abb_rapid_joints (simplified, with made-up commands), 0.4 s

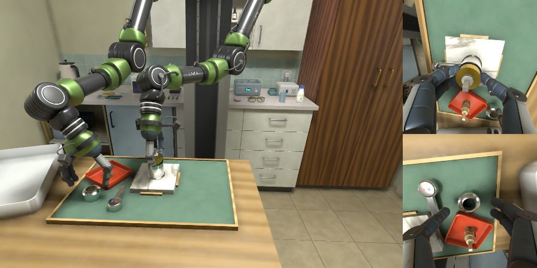R joints 17 28 57 35 -96 74, 609 -323 950, 0 -6 -100, 0 -100 6, 74, tips 0 -46 145, 12 45 147, -12 45 147. L joints -44 26 66 -24 -68 -133, 520 -152 977, -11 1 -99, 99 -2 -11, 33, tips 0 25 144, 12 -25 146, -12 -26 146. Torso joints 816. Base. Camera 1117 4 1343, -90 -2 -43, -3 100 2
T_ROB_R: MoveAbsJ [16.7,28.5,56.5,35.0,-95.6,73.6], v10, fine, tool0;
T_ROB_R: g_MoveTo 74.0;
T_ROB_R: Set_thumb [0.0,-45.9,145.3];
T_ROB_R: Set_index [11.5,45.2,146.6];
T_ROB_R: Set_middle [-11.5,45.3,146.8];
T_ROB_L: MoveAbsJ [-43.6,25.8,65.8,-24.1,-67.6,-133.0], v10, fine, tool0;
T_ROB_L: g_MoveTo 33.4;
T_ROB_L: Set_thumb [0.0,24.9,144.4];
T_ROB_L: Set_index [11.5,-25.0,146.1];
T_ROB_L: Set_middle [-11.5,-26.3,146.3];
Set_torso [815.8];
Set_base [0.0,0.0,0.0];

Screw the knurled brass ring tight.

T_ROB_R: g_MoveTo 74.6;
T_ROB_R: Set_thumb [0.0,-46.1,145.3];
T_ROB_R: Set_index [11.5,45.7,146.4];
T_ROB_R: Set_middle [-11.5,45.2,146.9];
T_ROB_L: MoveAbsJ [-41.4,23.7,69.0,-6.8,-59.1,-168.4], v200, fine, tool0;
T_ROB_L: g_MoveTo 18.5;
T_ROB_L: Set_thumb [0.0,-7.4,129.7];
T_ROB_L: Set_index [11.5,0.6,136.6];
T_ROB_L: Set_middle [-11.5,-0.1,136.6];
